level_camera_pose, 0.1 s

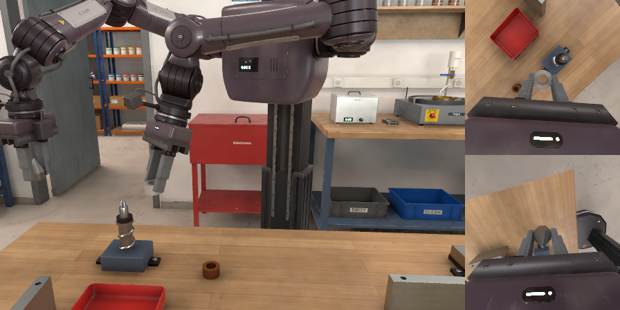R -424 234 689, 0 100 0, 22 0 98, 31. L -153 234 621, -26 94 -20, -60 1 80, 32. Base. Camera 419, 0 27 96, 100 0 0
R394559422500600500522500598031 L462559405474594480440501580032 B500500500

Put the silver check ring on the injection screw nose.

R394559422500600500522500598000 L450559407473594480440500580000
